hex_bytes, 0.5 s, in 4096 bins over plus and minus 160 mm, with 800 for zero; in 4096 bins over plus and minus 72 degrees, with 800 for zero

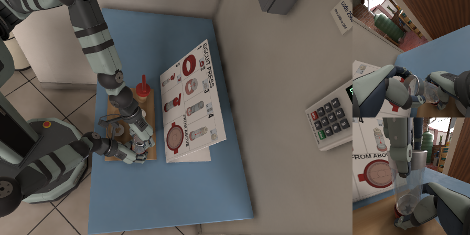R 37 892 295, 56 66 50, 67 0 -74, 55, tips 12 1 105, 20 68 106, 6 70 105, -8 36 47. L 30 788 293, -1 100 1, -81 -1 58, 46, tips 13 -11 104, 20 -69 105, 5 -70 105, -9 -34 52. Base. Camera 917, 18 88 44, 98 -20 0

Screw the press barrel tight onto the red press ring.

80280080580080080080380080080080080080080080080080080080081A8177FC809801E639AE7DB92287481576A81D7FD7738288007F37D7800800800
